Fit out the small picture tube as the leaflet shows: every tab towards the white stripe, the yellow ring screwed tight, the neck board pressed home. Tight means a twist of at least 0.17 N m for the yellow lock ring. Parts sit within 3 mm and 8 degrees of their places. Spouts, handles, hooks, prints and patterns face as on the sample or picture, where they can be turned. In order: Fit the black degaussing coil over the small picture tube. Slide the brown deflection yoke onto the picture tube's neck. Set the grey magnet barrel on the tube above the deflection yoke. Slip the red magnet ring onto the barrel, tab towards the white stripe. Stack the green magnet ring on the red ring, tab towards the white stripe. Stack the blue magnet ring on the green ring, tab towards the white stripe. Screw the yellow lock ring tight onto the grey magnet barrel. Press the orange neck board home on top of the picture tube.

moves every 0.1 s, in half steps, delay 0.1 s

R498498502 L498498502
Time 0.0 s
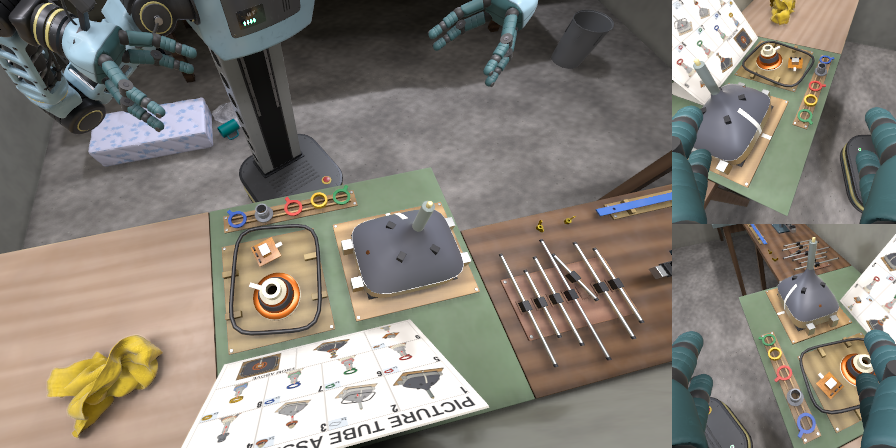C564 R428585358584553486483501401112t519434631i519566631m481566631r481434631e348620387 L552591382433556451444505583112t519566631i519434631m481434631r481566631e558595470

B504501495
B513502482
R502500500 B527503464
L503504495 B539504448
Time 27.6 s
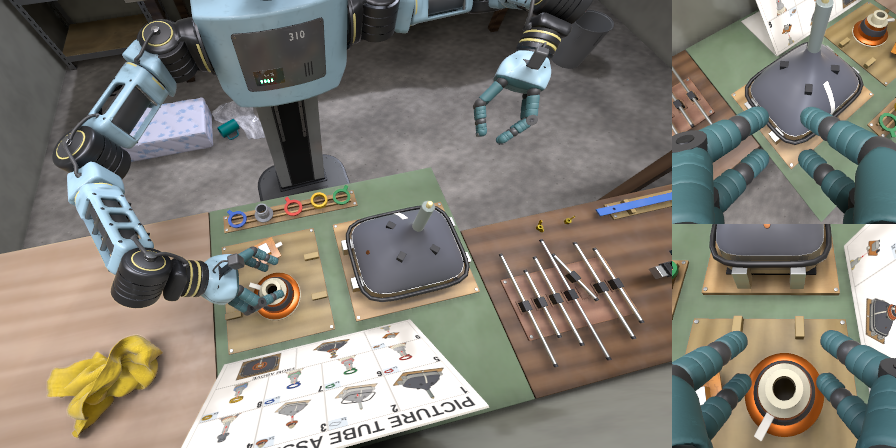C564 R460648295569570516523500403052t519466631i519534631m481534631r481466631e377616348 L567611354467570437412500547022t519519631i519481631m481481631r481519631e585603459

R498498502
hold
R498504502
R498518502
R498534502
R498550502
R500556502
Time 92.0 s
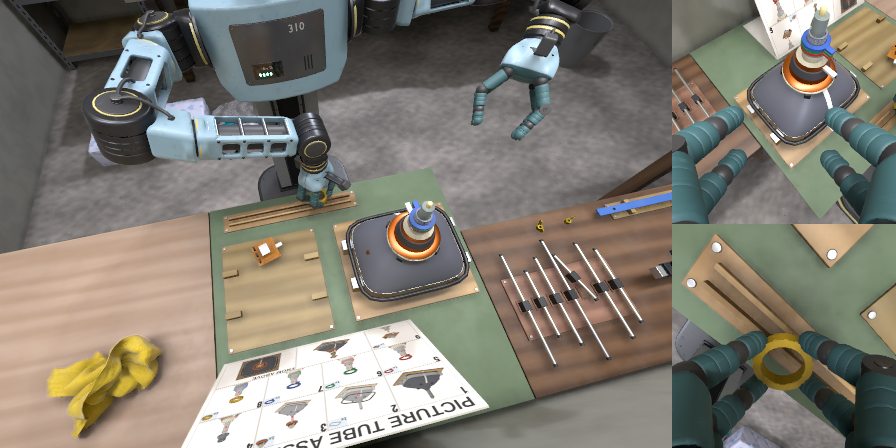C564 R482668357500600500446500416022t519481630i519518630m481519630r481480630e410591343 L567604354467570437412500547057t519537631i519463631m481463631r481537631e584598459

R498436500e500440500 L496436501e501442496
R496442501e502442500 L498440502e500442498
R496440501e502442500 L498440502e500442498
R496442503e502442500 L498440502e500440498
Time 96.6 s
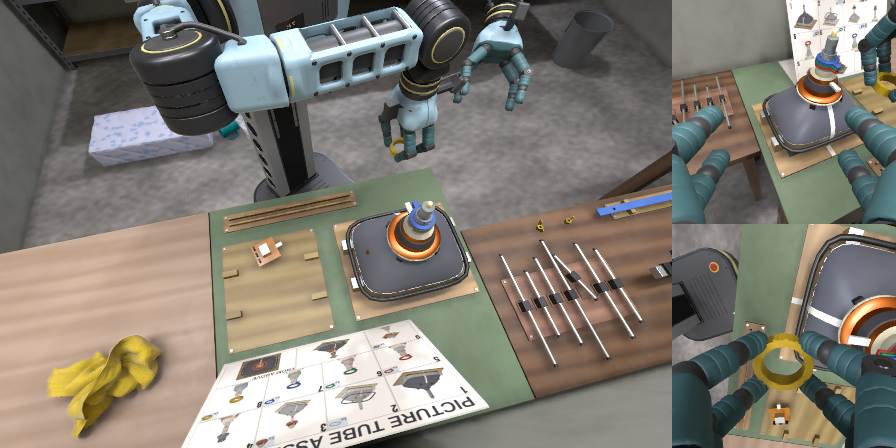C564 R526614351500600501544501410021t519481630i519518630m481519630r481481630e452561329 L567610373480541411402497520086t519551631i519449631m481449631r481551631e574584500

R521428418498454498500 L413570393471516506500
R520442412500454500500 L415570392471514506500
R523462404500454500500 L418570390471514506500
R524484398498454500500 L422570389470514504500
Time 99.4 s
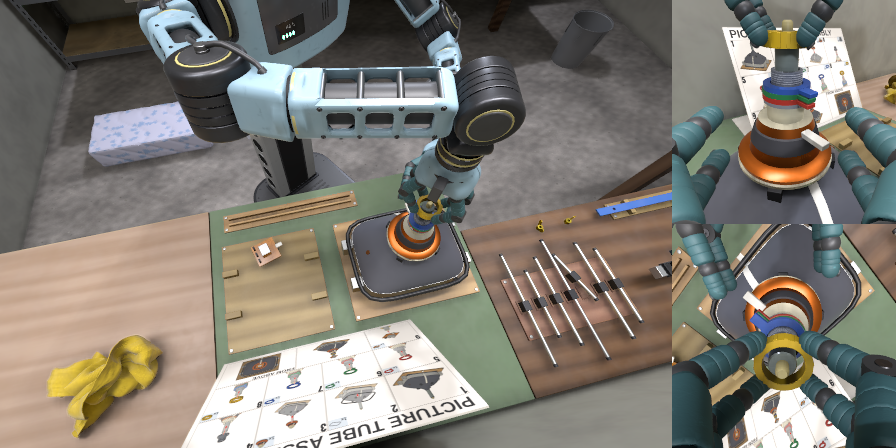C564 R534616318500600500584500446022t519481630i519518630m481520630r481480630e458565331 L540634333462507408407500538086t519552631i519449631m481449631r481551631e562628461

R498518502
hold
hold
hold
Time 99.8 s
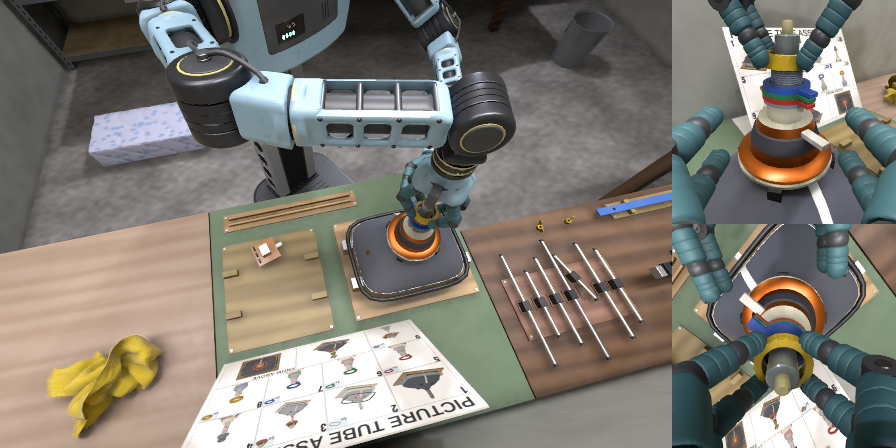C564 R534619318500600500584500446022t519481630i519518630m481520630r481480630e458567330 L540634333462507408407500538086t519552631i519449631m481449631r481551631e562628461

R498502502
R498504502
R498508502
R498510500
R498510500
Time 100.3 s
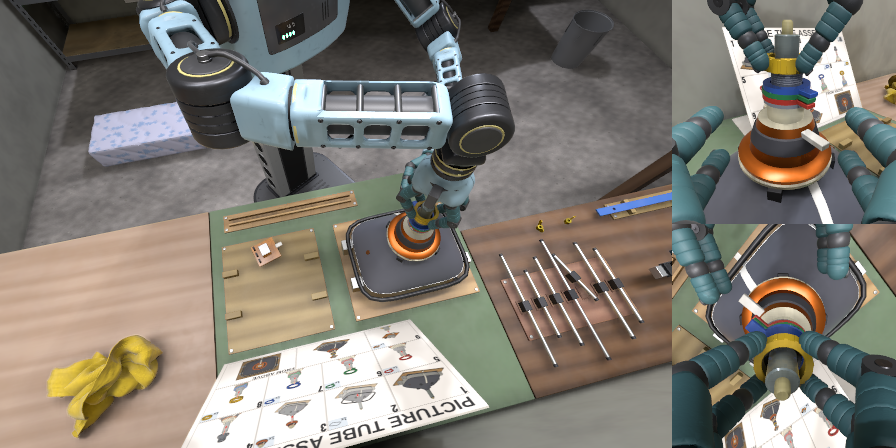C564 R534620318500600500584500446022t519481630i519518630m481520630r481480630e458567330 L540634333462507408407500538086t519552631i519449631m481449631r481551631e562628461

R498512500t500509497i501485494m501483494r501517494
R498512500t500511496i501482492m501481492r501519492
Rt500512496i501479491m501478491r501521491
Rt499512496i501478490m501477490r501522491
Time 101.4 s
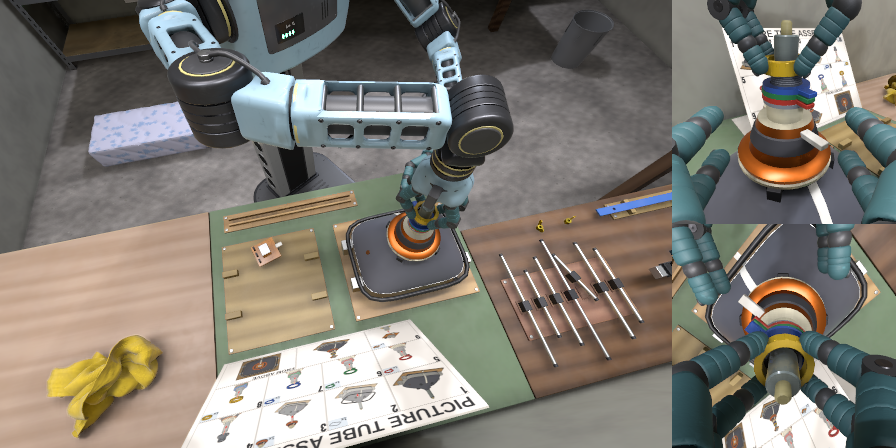C564 R534621319500600500584500446021t519482630i519519630m481520630r481481629e458567330 L540633333462507408407500538086t519552631i519449631m481449631r481551631e562628461

R496492501
R496494501
R496498503t499507498i501485494m501484494r501515495
R496504503i501485494m501484494r501515495
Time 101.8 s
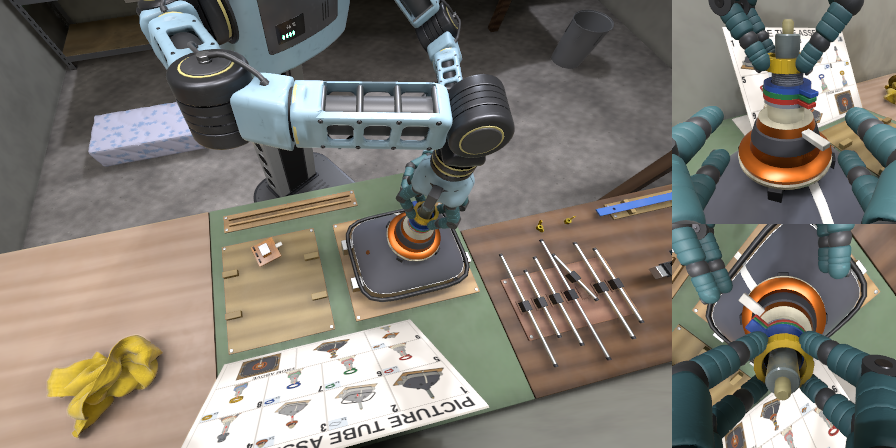C564 R534620318500600500584500446021t519482630i519518630m481519630r481481630e458567330 L540634333462507408407500538086t519552631i519449631m481449631r481551631e562628461

R496508503i501485494m501484494r501515495
R498510500i501486495m501484495r501516495
R498510500t500508498i501486495m501484495r501516495
Ri501486494m501485494r501516494
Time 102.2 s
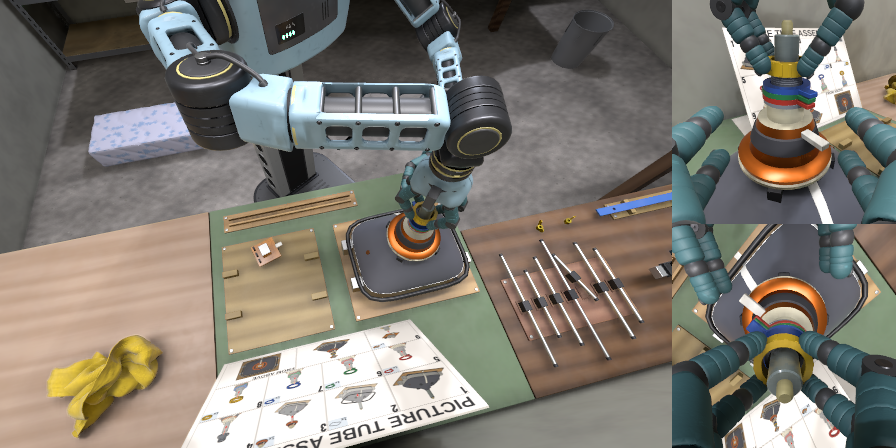C564 R534621318500600500584500446022t518481630i519518630m481520630r481480630e457567330 L540634333462507408407500538086t519552631i519449631m481449631r481551631e562628461

Ri501486494m501484494r501516494
hold
Ri501486495m501485495r501516494
Ri501486495m501485495r501516494
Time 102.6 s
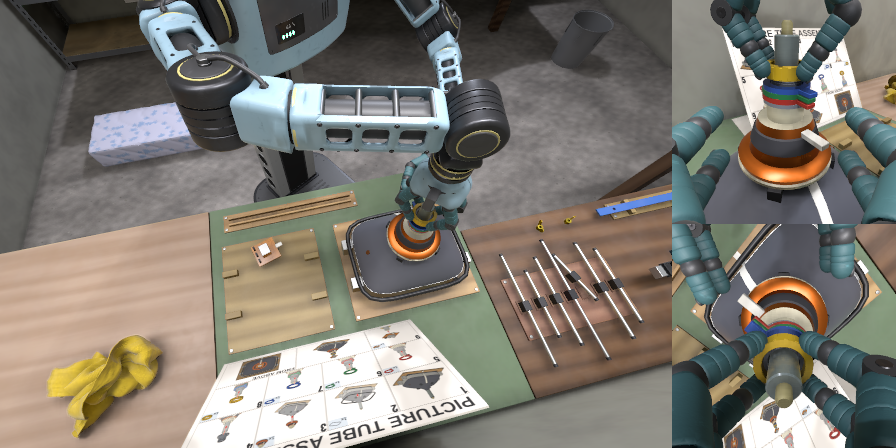C564 R534622318500600500584500446022t519481630i519518630m481519630r481480630e457568330 L540634333462507408407500538086t519552631i519449631m481449631r481551631e562628461

Rt499509497i501485494m501484494r501517493
R498502502t499511496i501481492m501480491r501521491
R498506502t499513495i501478491m501477490r501523490
R498510502t499511496i501481492m501480491r501520491
R498512502t499512496i501478491m501477490r501523490
R498512502500506500500i501478490m501477490r501523490
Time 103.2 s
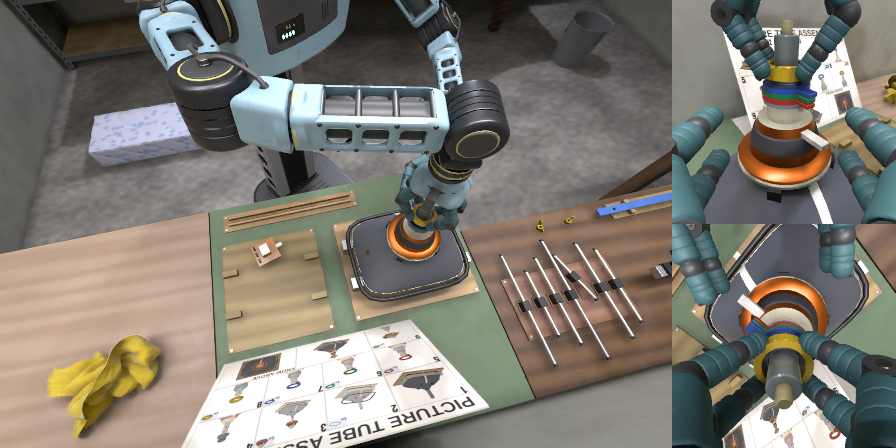C564 R534622318500600500584500446021t519482630i519518630m481519630r481481630e458568330 L540633333462507408407500538086t519552631i519449631m481449631r481551631e562628461

R498512502500544500500i501478490m501477490r501522490
R498512502500588500500i501478490m501477490r501522490
R498512500500624502500i501479491m501477490r501522491
R498512500500642502500
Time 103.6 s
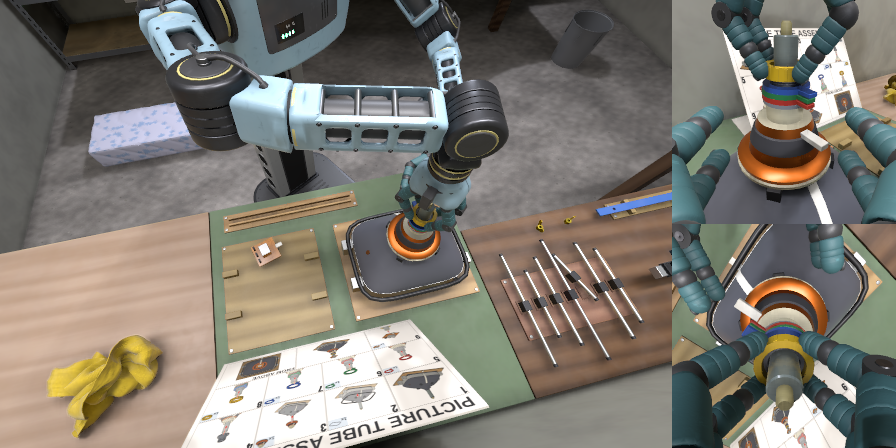C564 R534622318501600500574499433020t519482630i519518630m481519630r481481630e458568330 L540633333462507408407500538086t519552631i519449631m481449631r481551631e562628461

R498512500500648502500
R498512502500652500500
R498512502500652500500e498494502
R498512502500652500500i501479491m501477490r501522491e498494502
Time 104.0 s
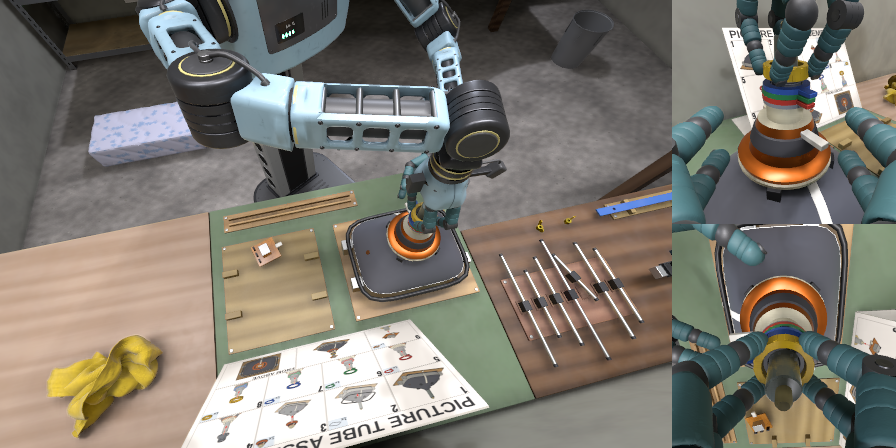C564 R534622318500600500507500400020t519482630i519518630m481519630r481481630e458567330 L540633333462507408407500538086t519552631i519449631m481449631r481551631e562628461

R498512502500652500500i501479491m501477490r501522491e503492504
R498512502500652500500i501479491m501477490r501522491e505492503
R498512502502652500500i501479491m501477490r501522491
R498512500502652500500i501479491m501477490r501522491
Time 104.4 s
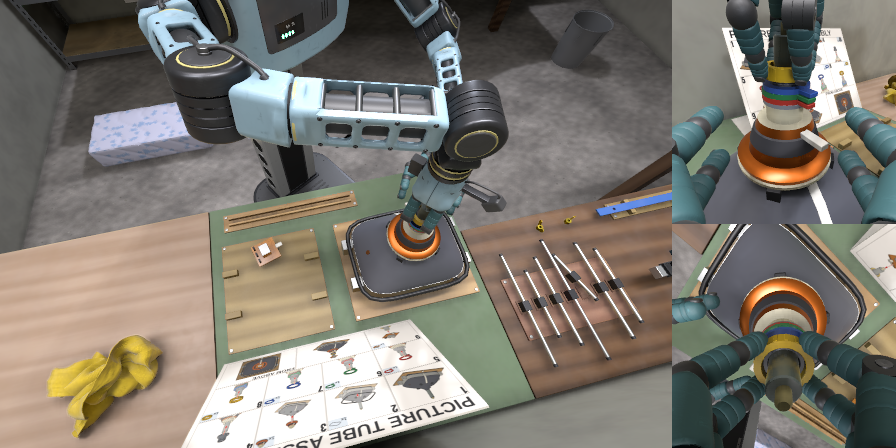C564 R534622318500600500433500426021t519482630i519518630m481519630r481481630e458565331 L540633333462507408407500538086t519552631i519449631m481449631r481551631e562628461

R498512500502652500500i501479491m501477490r501522491
R498512500500654502500i501479491m501477490r501522491
R498512502500654502500
R498512500500652502500
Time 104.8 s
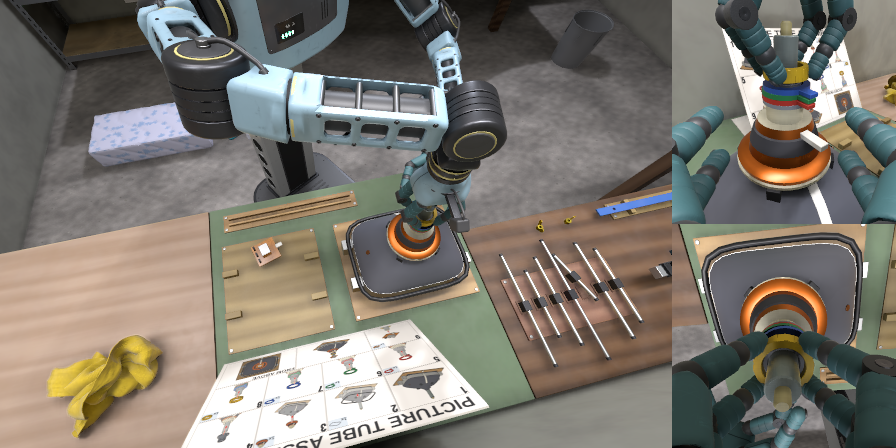C564 R534622318501600500400501497020t519482630i519518630m481519630r481481630e458564331 L540633333462507408407500538086t519552631i519449631m481449631r481551631e562628461

R498512500502652500500
R498512500502652500500
R498512500502652500500e507488505
R500512500502654502500
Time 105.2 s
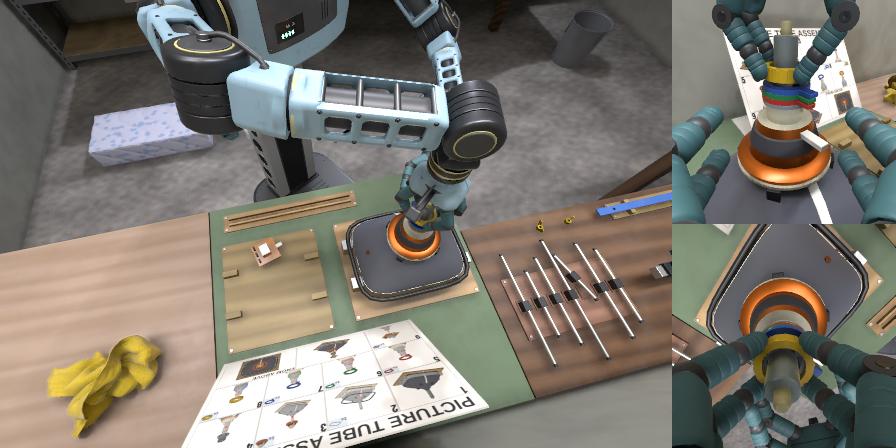C564 R533622319501600500429501570020t519482630i519518630m481519630r481481630e458563331 L540633333462507408407500538086t519552631i519449631m481449631r481551631e562628461

R500512500500652502500
R500512500500652502500
R498512500500652502500
R498512500500654500500
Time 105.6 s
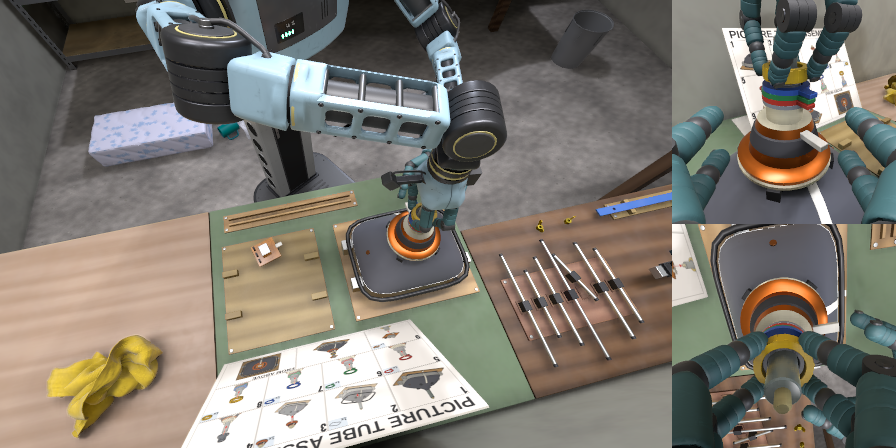C564 R534622319500600500501500600020t519482630i519518630m481519630r481481630e459560332 L540633334462507408407500538086t519552631i519449631m481449631r481551631e561628461

R498512500500654500500
R498512500500648500500
R498510500502626500500
R498510498502596500500i501479491m501477490r501522490
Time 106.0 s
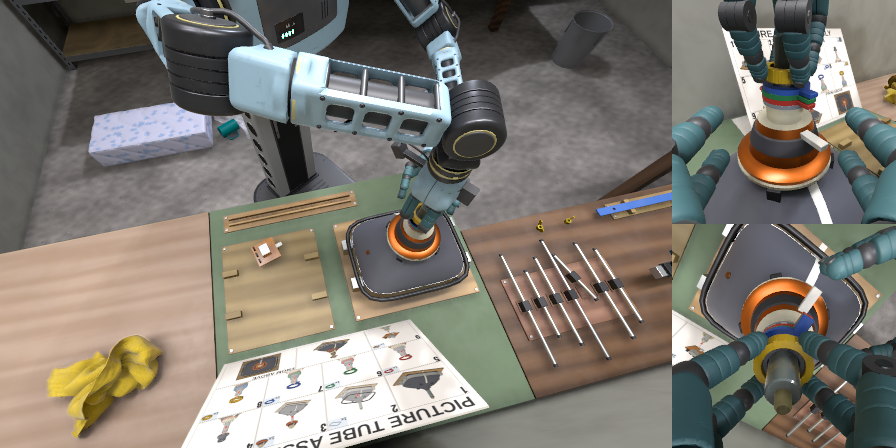C564 R534622319500600500573500568020t519482630i519518630m481519630r481481630e459558333 L540633333462507408407500538086t519552631i519449631m481449631r481551631e561628461

R498500498502550500500
R498492500500512500500t500509497i501484493m501483493r501517493
R498492500500492500500t500503499i500494498m500494498r500506498
R498492500t500499500i500501500m500501500r500499500
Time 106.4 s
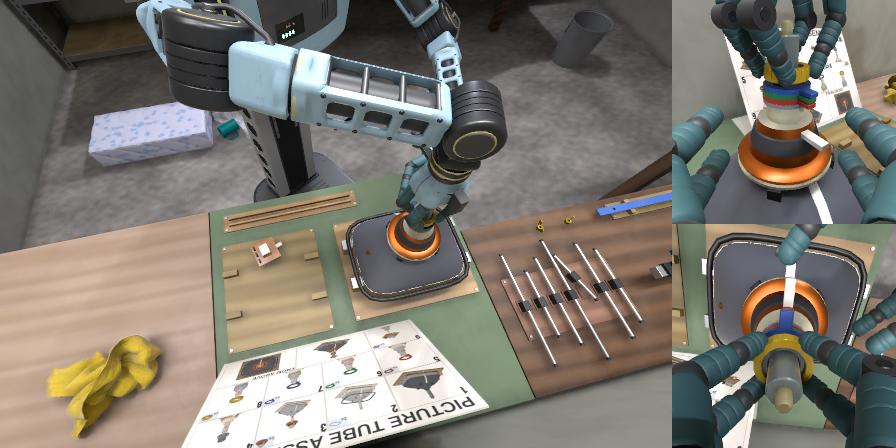C564 R534622319500600500593500536021t519481630i519518630m481519630r481481630e459557334 L540634333462507408407500538086t519552631i519449631m481449631r481551631e562628461

Rt500497500i500503500m500503500r500497500
Rt500495500i500505500m500505500r500496500
Rt499493501i500507501m500507501r500493501
Rt499492501i500508501m500507501r500492501
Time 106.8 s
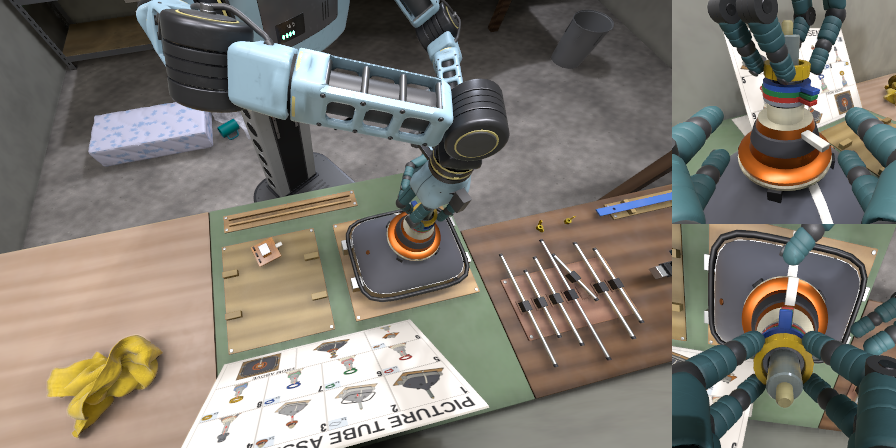C564 R534621318500600500591500540027t519478630i519521630m481522630r481477630e459557334 L540633333462507408407500538086t519552631i519449631m481449631r481551631e562628461

Rt500496501i500505501m500504501r500496501
R498498502500492500500
R498498502500456500500
R498498502500414500500
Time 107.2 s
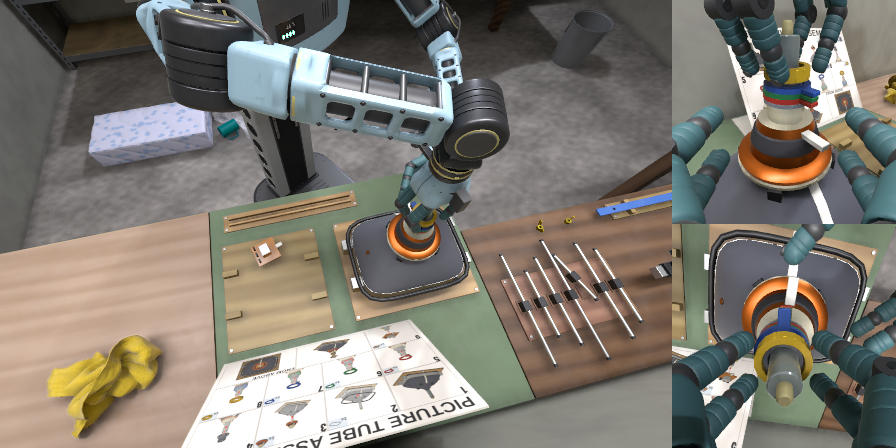C564 R534621318500600500591500542040t519472631i519528631m481528631r481472631e459557334 L540634333462507408407500538086t519552631i519449631m481449631r481551631e562628461

R498500502500380500500
R496500501500362500500
R498500500500356498500e501512496
R496500501500354498500
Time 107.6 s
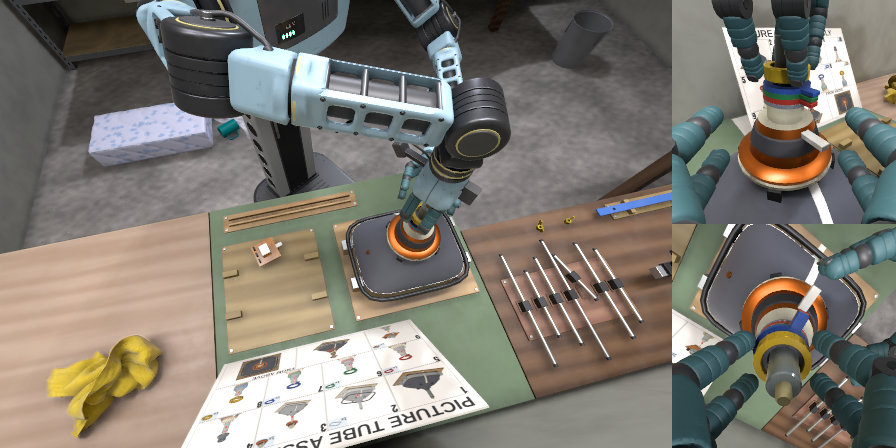C564 R534621318500600501558500581040t519472631i519528631m481528631r481472631e459559333 L540634333462507408407500538086t519552631i519449631m481449631r481551631e562628461

R498500502500354498500
R498500502500354500500
R498500502498352500500
R498498502498352500500
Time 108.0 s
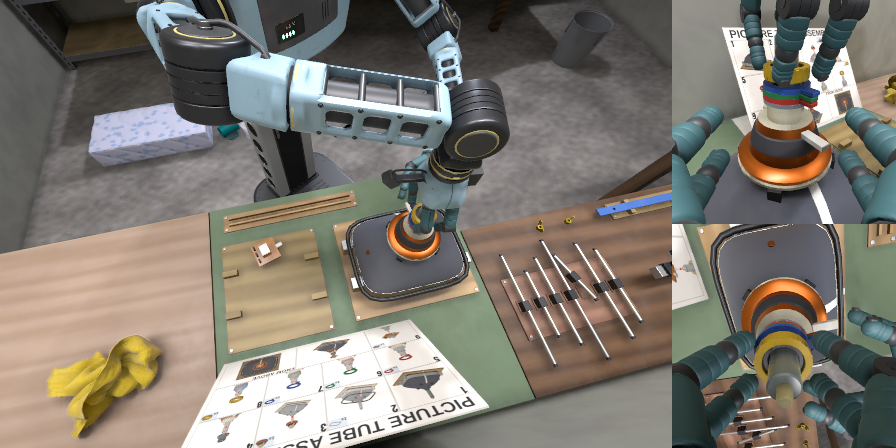C564 R534621318500600501484499599040t519472631i519528631m481528631r481472631e458560332 L540634333462507408407500538086t519552631i519449631m481449631r481551631e562628461

R498500502500352498500
R498498502500352498500
R498498500500354498500
R496500501500354500500
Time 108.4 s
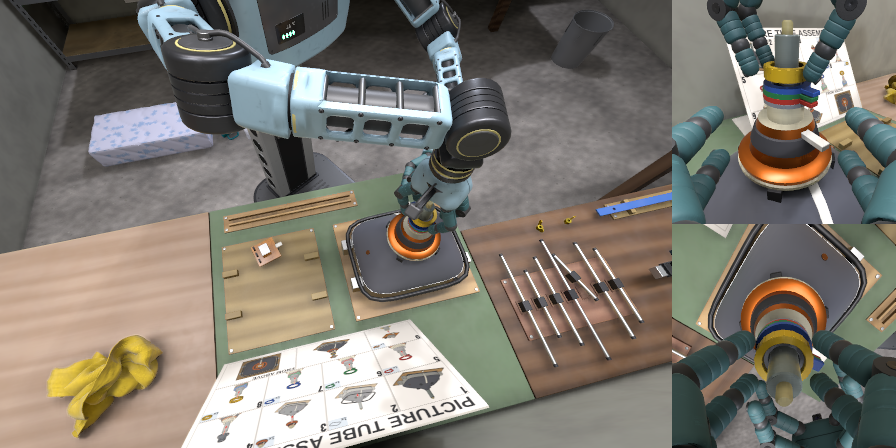C564 R534621318500600501419500558040t519472631i519528631m481528631r481472631e458563331 L540634333462507408407500538086t519552631i519449631m481449631r481551631e562628461

R496500501500354500500
R498498502500352500500e504506501
R498500502500352498500
R498500502500352498500
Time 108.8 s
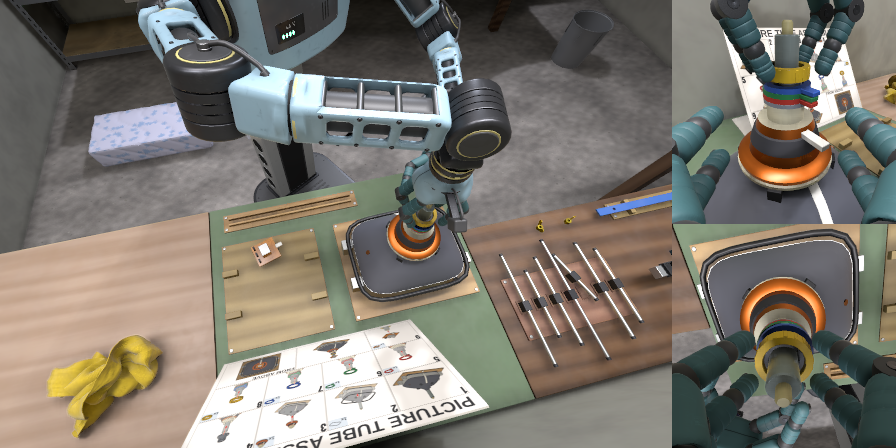C564 R534621318500600501401500484040t519472631i519528631m481528631r481472631e458565331 L540634333462507408407500538086t519552631i519449631m481449631r481551631e562628461

R498500502500352498500
R498498502500352500500
R498498502500352500500
R498498502500354500500
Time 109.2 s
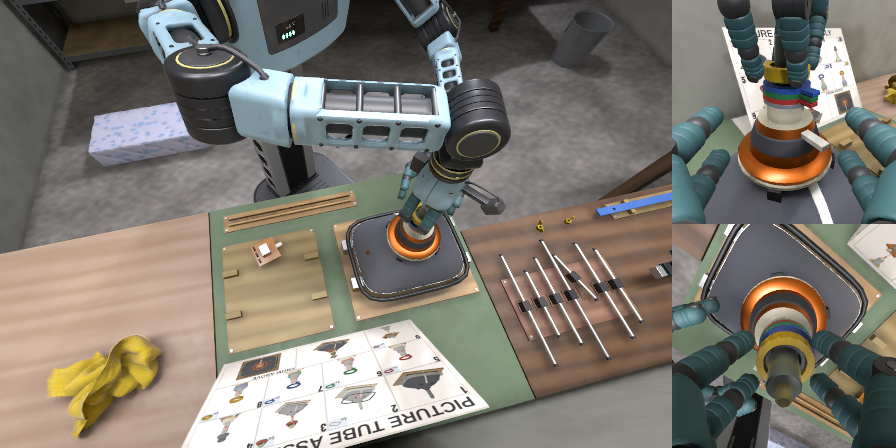C564 R534621318500600501442500418040t519472631i519528631m481528631r481472631e458566330 L540634333462507408407500538086t519552631i519449631m481449631r481551631e562628461

R498500502500354498500
R498500500500354498500
R498498500500352498500
R496498501500352500500t500501500i500499500m500499500r500501500
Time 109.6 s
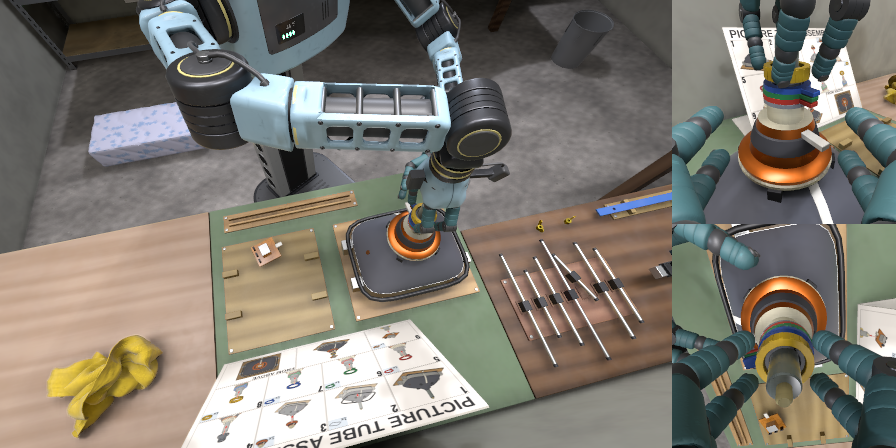C564 R534621318500600500517500401040t519472631i519528631m481528631r481472631e458567330 L540634333462507408407500538086t519552631i519449631m481449631r481551631e562628461

R498498502500352500500t500506499i500492499m500492499r500508499e505500503
R498500502500360500500t500501500i500499500m500499500r500501500
R498500502500396500500t500507499i500490498m500490498r500510498
Rt500499500i500502500m500501500r500498500
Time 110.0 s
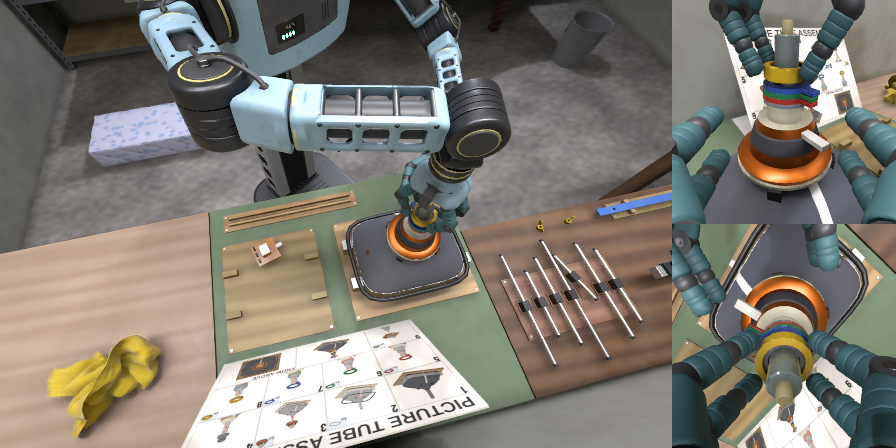C564 R534621318500600500581500442033t519475631i519524631m481525631r481476631e458568330 L540634333462507408407500538086t519552631i519449631m481449631r481551631e562628461

hold
Rt500504501i500497501m500502501r500498501
Rt500504501i500496501r500499501
Rt500505500m500501500
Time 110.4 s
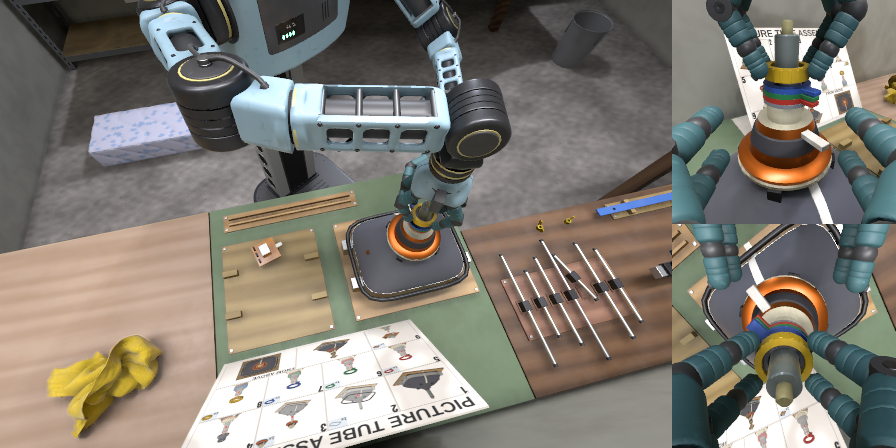C564 R534621318500600500594500465032t519476631i519524631m481525631r481475631e458568330 L540634333462507408407500538086t519552631i519449631m481449631r481551631e562628461

Ri500497499m500496499r500504499
Rt500507497i500490496m500489497r500511497
Rt500508497i500488496m500487497r500512497
Rt500508497i500488496m500489497r500511497
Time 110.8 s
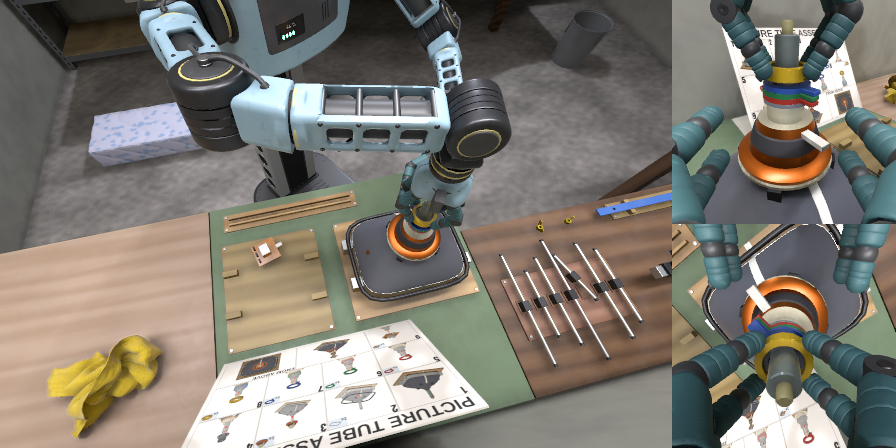C564 R534622318500600500594500465024t519480631i519520631m481521630r481478630e458568330 L540634333462507408407500538086t519552631i519449631m481449631r481551631e562628461

Rt500509497i500486495m500487496r500513496
Rt500510497i500483494m500485495r500515495
hold
Ri500484494m500485495
hold
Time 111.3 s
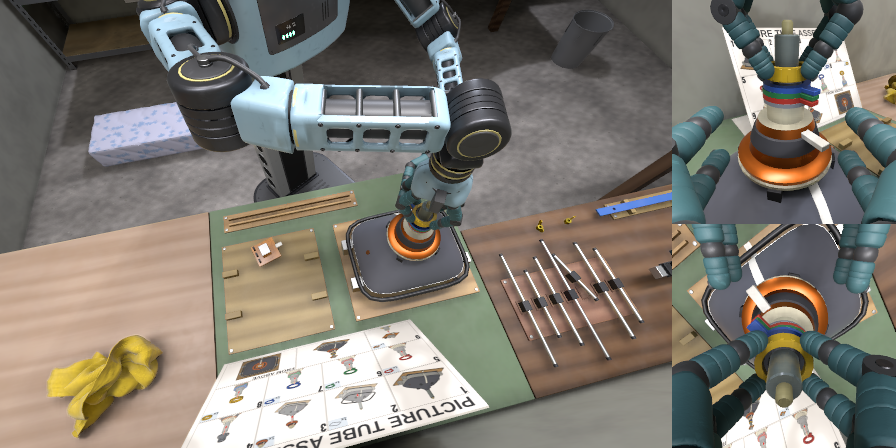C564 R534622318500600500594500465022t519481630i519519630m481521630r481479630e458568330 L540634333462507408407500538086t519552631i519449631m481449631r481551631e562628461

hold
R498502500
R498508502
R498510502
R498512502500506500500t499510496i500483493m500484494r500516494
R498512500500542500500t499512496i500481493m500481493r500519493
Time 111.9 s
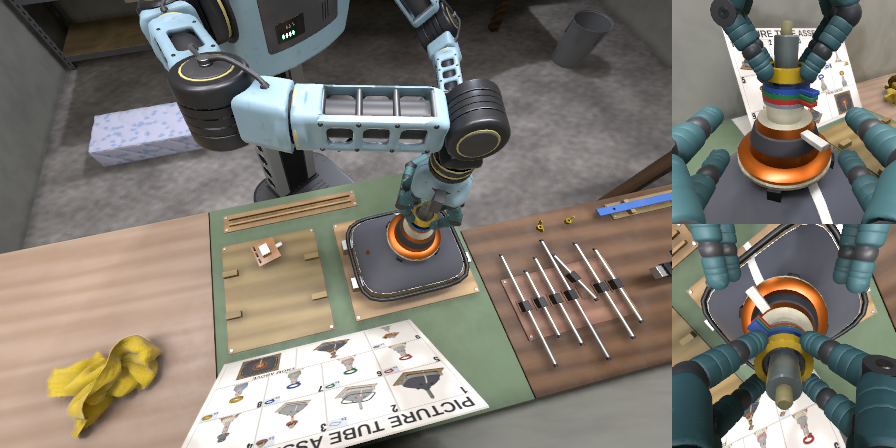C564 R534622319500600500594500465022t519481630i519519630m481520630r481479630e458568330 L540633333462507408407500538086t519552631i519449631m481449631r481551631e562628461

R498510500500584500500t499513495i500479491m500479492r500521492
R498510500500620500500t499514494i500478490m500477490r500522491
R498510500500638500500t499514495
R496510501500644500500
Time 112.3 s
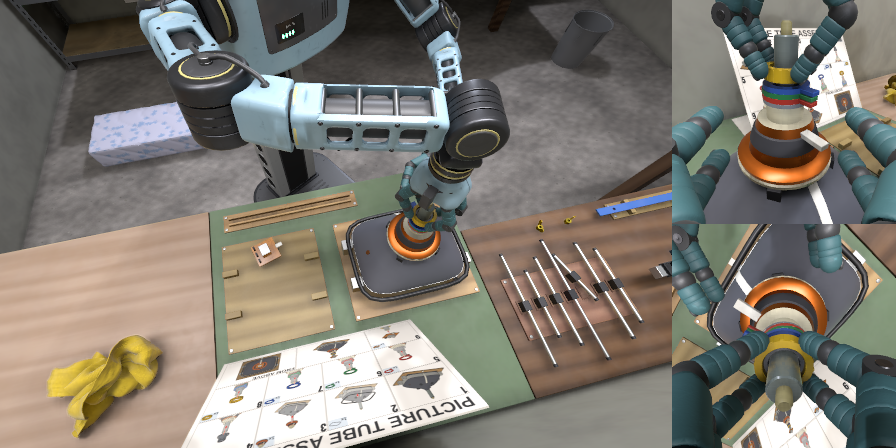C564 R534622319500600500571500430020t519482630i519518630m481520630r481480630e458568330 L540634333462507408407500538086t519552631i519449631m481449631r481551631e562628461

R496510501500646500500
R496510501500646500500
R496510501500648500500
R496510501500648500500
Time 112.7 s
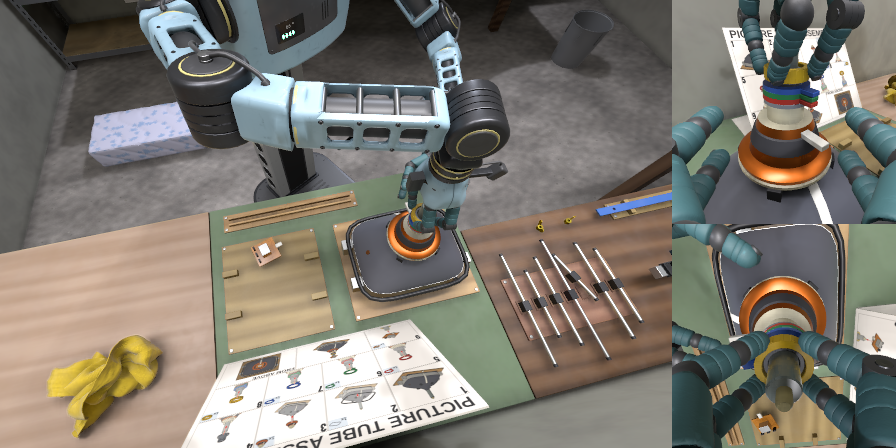C564 R534622318500600499502499400020t519482630i519518630m481520630r481480630e458567330 L540633333462507408407500538086t519552631i519449631m481449631r481551631e562628461

R496510503500648500500e505492503
R496510503500646500500
R498510502500646500500
R498510502500646500500
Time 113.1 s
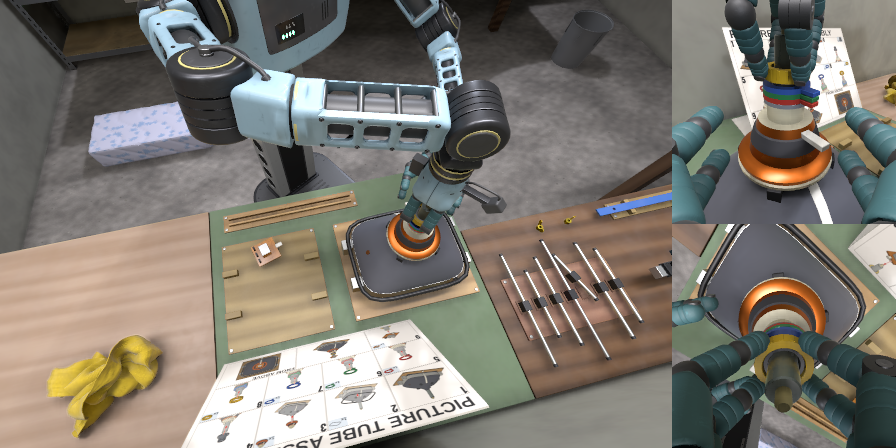C564 R534622318500600500431500427020t519482630i519518630m481520630r481480630e458566331 L540634333462507408407500538086t519552631i519449631m481449631r481551631e562628461

R498510502500648502500
R498510502500648502500
R498510502500648500500
R498510502500646500500
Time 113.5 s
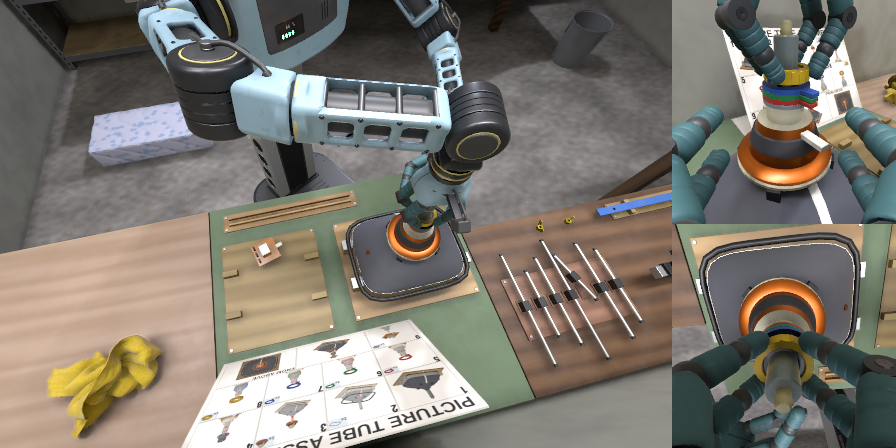C564 R534622318499600501400499497020t519482630i519518630m481520630r481480630e458565331 L540633333462507408407500538086t519552631i519449631m481449631r481551631e562628461

R498508502500646500500e503488504
R498508502500648502500
R500508502500648502500
R500510502500648502500
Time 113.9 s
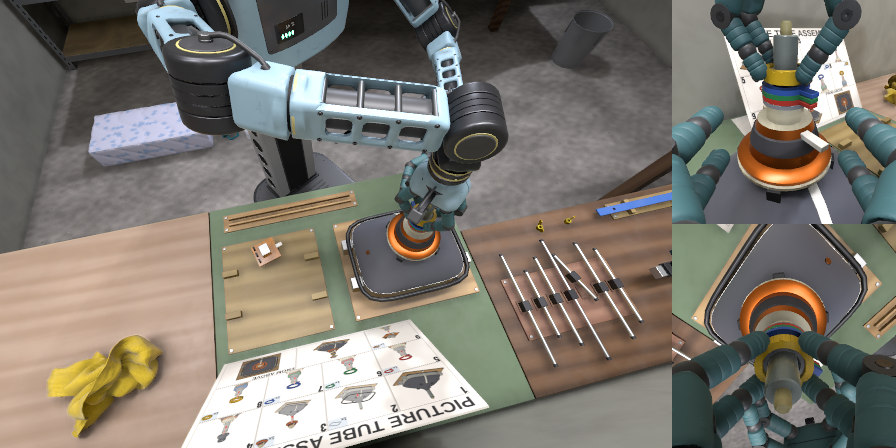C564 R533622318500600501427499568020t519482630i519518630m481520630r481480630e458563331 L540633333462507408407500538086t519552631i519449631m481449631r481551631e562628461

R500510502500646502500
R498510500500646502500
R498508500500646502500
R498508500500648502500
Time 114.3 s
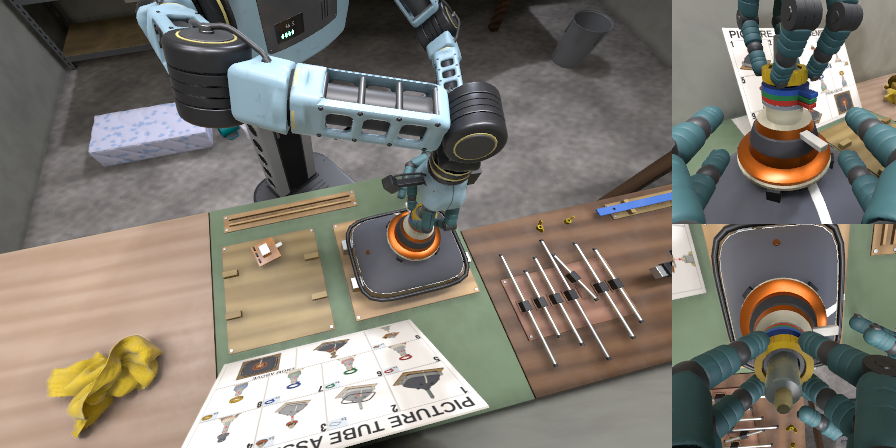C564 R534622319500600501495499600020t519482630i519518630m481520630r481480630e458561332 L540633333462507408407500538086t519552631i519449631m481449631r481551631e562628461

R498508500500648502500
R498510500500648502500
R498510500500644502500
R498508500500624502500
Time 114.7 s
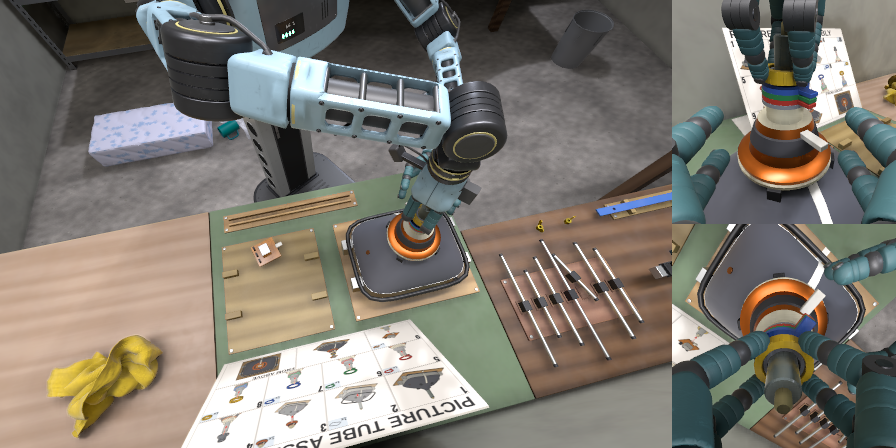C564 R534622319501600501567499574020t519482630i519518630m481520630r481480630e458560333 L540633333462507408407500538086t519552631i519449631m481449631r481551631e562628461

R498508498500596502500e507490509
R498500498500562502500
R498494498i500479491m500478491
R498492500t500508497i500486495m500485495r500515495
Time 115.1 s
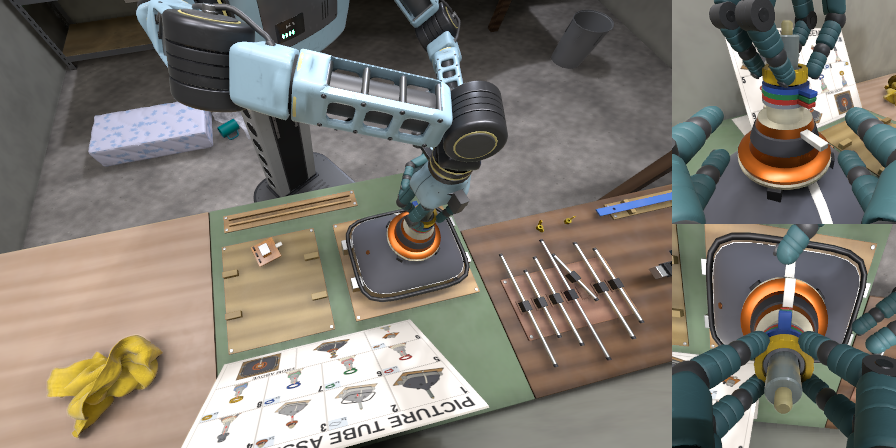C564 R534622319500600500594500533020t519482630i519518630m481520630r481480630e459558334 L540634333462507408407500538086t519552631i519449631m481449631r481551631e562628461

Rt500498500i500499499m500497499r500503499
Rt499491501i500509501m500507501r500494501
Rt499490501i500510501m500508501r500493501
Rt499491501i500510501m500508501r500493501
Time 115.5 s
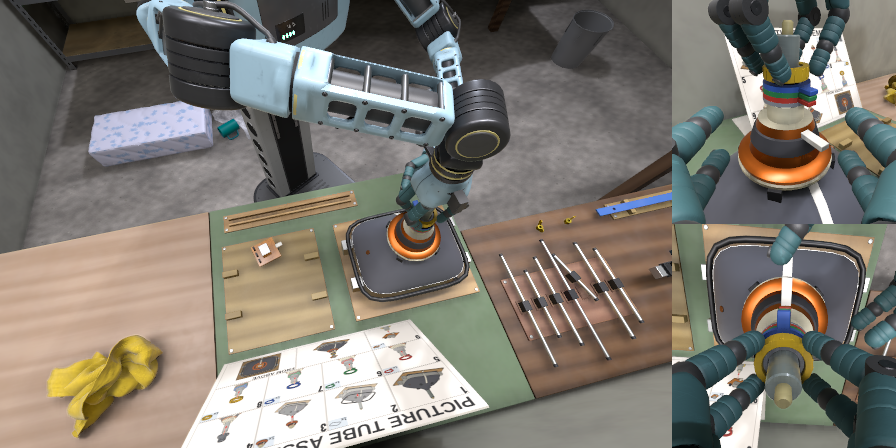C564 R534622318500600500596500530029t519477630i519522630m481523630r481476630e459557334 L540634333462507408407500538086t519552631i519449631m481449631r481551631e562628461

Rt500496501i500505501m500505501
Rt500499500i500501500m500501500r500498500
R496500503500492498500t500501500
R496500503500456498500r500501500
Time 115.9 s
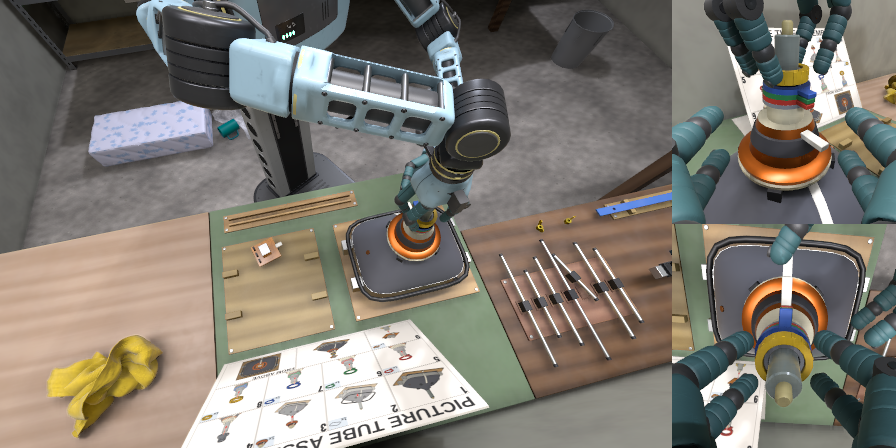C564 R534622318500600500595500530042t518471631i519529631m481529631r481471631e459557334 L540634333462507408407500538086t519552631i519449631m481449631r481551631e562628461

R496500503500414498500
R498500500500380500500
R498500500500362500500
R498500500500356500500
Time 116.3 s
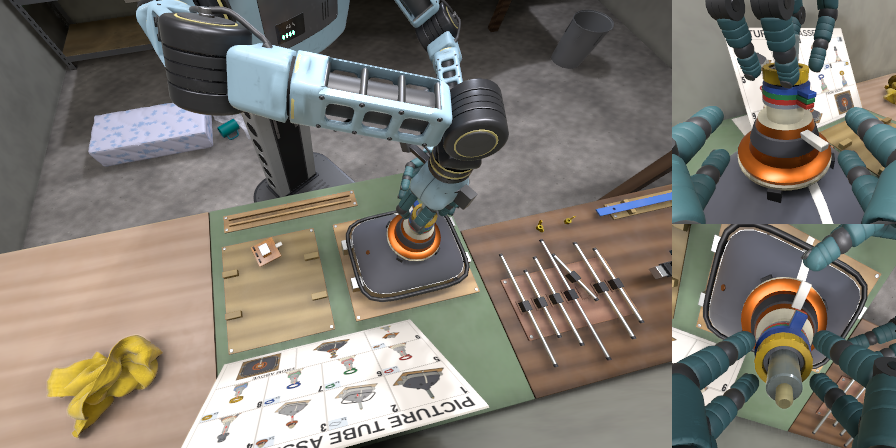C564 R534622318500600501574499567041t518472631i519528631m481528631r481472631e458558333 L540634333462507408407500538086t519552631i519449631m481449631r481551631e562628461

R498498502500354500500
R498498502500354500500
R498500502500354500500
R498500502500352500500
